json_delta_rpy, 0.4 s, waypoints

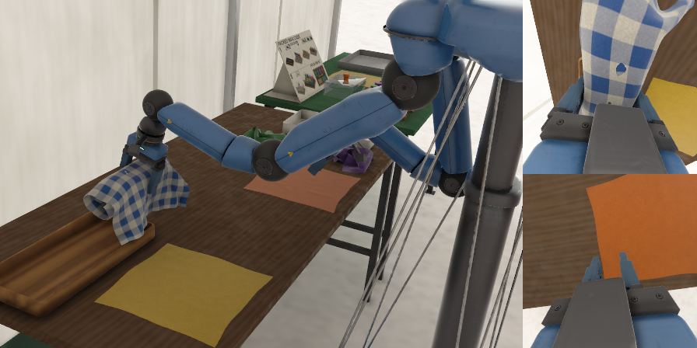R 376 -244 914, 50 -3 -87, -7 -100 0, 36. L 730 185 953, 27 -2 -96, -96 5 -27, 81. Base. Camera -81 1452 1632, 32 -86 -40, -92 -38 7

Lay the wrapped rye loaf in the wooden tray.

{"right": {"position": {"x": -0.6, "y": -0.2, "z": 0.2}}, "left": {"position": {"x": 6.2, "y": 6.7, "z": 2.6}, "rotation": {"roll": 0.0, "pitch": -0.2, "yaw": 0.2}, "grip": 0.83}, "base": {"forward": 0.1, "left": 0.0, "turn_left": 0.0}}
